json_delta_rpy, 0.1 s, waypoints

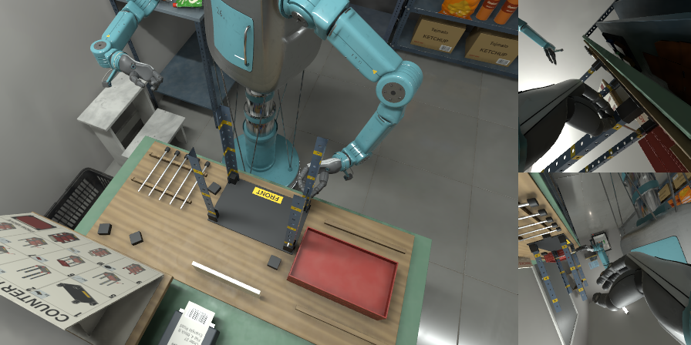R 425 -50 1095, 29 92 27, -84 38 -38, 16, tips 16 31 124, 24 62 125, 7 62 125. L 260 494 915, 92 40 -1, -40 92 -1, 5, tips 16 -36 124, 23 -54 125, 6 -59 125. Base. Camera 668 713 1785, -34 -37 -86, -73 69 -1

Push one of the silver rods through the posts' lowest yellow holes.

{"right": {"rotation": {"roll": 0.1, "pitch": 0.4, "yaw": 0.6}, "thumb": {"thumb_x": 1.0, "thumb_y": -0.4, "thumb_z": 0.0}, "index": {"index_x": 0.0, "index_y": -0.8, "index_z": 0.0}, "middle": {"middle_x": 1.2, "middle_y": 0.6, "middle_z": 0.3}}, "left": {"position": {"x": 5.8, "y": 1.7, "z": -0.1}, "rotation": {"roll": -0.4, "pitch": 1.3, "yaw": 7.3}, "grip": 0.00, "thumb": {"thumb_x": 0.4, "thumb_y": -13.7, "thumb_z": -4.8}, "index": {"index_x": -1.3, "index_y": 5.9, "index_z": -2.1}, "middle": {"middle_x": -0.5, "middle_y": 8.7, "middle_z": -4.3}}, "base": {"forward": -0.2, "left": 0.7, "turn_left": 0.0}}
